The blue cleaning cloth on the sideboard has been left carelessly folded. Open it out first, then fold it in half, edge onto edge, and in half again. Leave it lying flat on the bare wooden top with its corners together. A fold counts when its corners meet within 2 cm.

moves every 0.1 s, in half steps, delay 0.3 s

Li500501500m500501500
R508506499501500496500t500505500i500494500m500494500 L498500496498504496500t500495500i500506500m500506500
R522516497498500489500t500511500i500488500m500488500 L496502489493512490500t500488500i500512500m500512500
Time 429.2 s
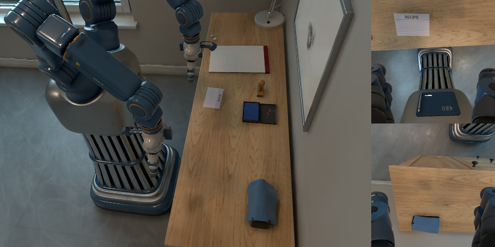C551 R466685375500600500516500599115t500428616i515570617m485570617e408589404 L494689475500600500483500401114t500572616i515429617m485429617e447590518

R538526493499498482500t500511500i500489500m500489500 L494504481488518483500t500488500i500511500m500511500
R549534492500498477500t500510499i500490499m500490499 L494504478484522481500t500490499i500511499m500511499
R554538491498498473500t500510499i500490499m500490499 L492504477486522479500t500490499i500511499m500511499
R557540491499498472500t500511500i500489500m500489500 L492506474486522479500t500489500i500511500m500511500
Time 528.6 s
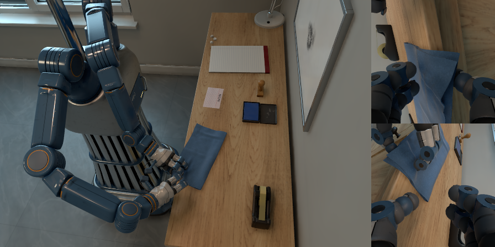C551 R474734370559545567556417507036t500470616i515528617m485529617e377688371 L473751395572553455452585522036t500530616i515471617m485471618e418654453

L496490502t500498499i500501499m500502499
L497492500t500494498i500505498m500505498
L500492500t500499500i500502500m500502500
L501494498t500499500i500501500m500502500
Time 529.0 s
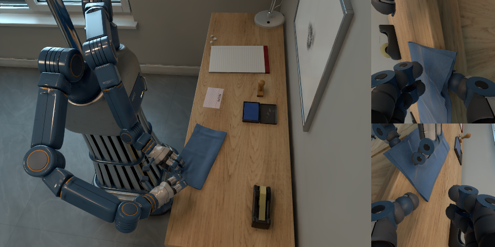C551 R474734370559545567556417507036t500470616i515528617m485529617e377688371 L471748396572553455452585522022t500523615i515478617m485479618e417651453

L503496500t500497499i500503499m500504499
L503496500t500501500i500499500m500499500
Lt500497499i500502499m500502499
Lt500501501i500500501m500499501
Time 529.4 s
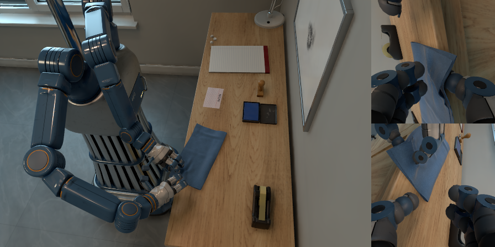C551 R474734370559545567556417507036t500470616i515528617m485529617e377688371 L471747396572553455452585522017t500520615i515480617m485481617e417650453

Lt500499500m500501500
Lt500499500i500501500m500502500
Lt500497499i500502499m500503499
L499500502t500498499
L499502502
L497504500
L496506502t500499500i500501500m500501500
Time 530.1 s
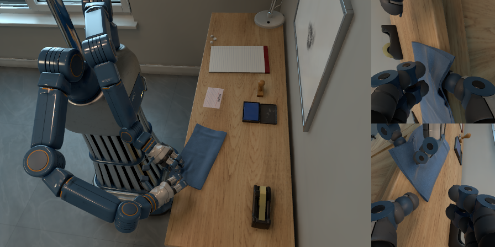C551 R474734370559545567556417507036t500470616i515528617m485529617e377688371 L471747396572553455452585522012t500518615i515482616m485484616e417649453

L496508502t500502502i500498501m500499501
L496506502t500499502i500502501m500503501
L496504502t500498501i500503501m500503501
Lt500496500m500505503
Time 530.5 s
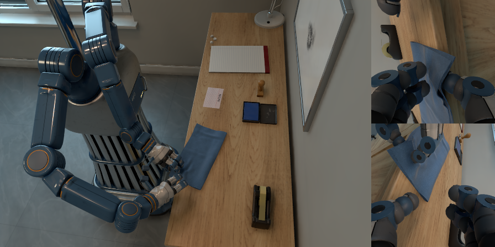C551 R474734370559545567556417507036t500470616i515528617m485529617e377688371 L471748396572553455452585522011t500517614i515483616m485485616e417650453

L497502500t500495500i500505501m500506502
Lt500495500i500506503m500507500
L502494501497498500500t500495500i500507502
L507478500491492506500t500495500i500508499
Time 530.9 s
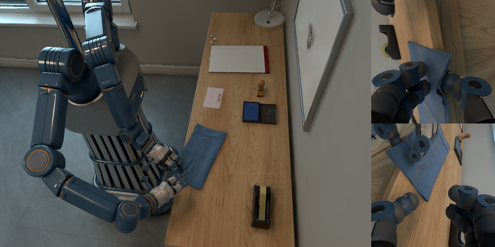C551 R474734370559545567556417507036t500470616i515528617m485529617e377688371 L470749397572553455452585522008t500516616i515484617m485486618e417651453

L513464502484488511500t500495500m500503499
L518456506479486512500t500499500i500505498
L518456509476484512500t500501500
L520456510476482512500
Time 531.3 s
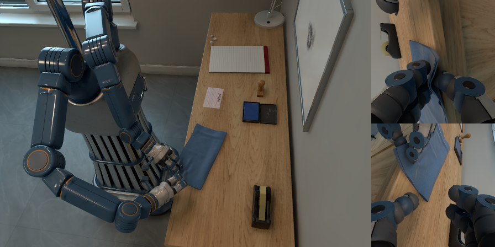C551 R474734370559545567556417507036t500470616i515528617m485529617e377688371 L471746397572553456449584516000t500510616i515491620m485492619e419647454

L522458511475480514500m500498501
L523458510473480512500i500502499
L521462508476482512500t500498499i500498501
L517470508480486510500t500494496i500502499m500503498
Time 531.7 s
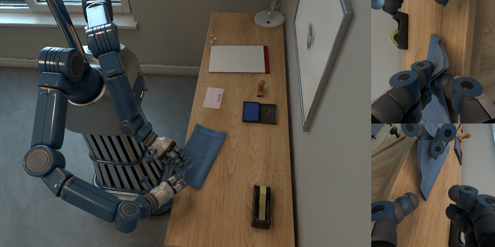C551 R474734370559545567556417507036t500470616i515528617m485529617e377688371 L475738398573552455441581497000t500511617i515493619m485493619e423640456

L512478507485490506500t500490494i500506497m500507496
L506488505493494502500t500489493i500508496m500509495
hold
hold
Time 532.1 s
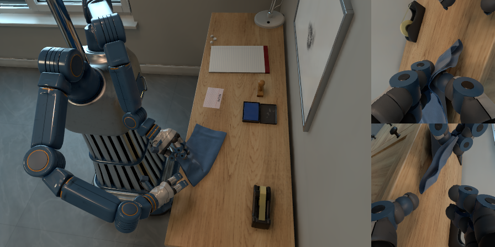C551 R474734370559545567556417507036t500470616i515528617m485529617e377688371 L479730400574550456436573475000t500510616i516493619m485491620e429634459

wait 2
R499500502502500501500
R499502504509506502500 L500498500
R498504509518512503500
R498506513524516505500 L502498501
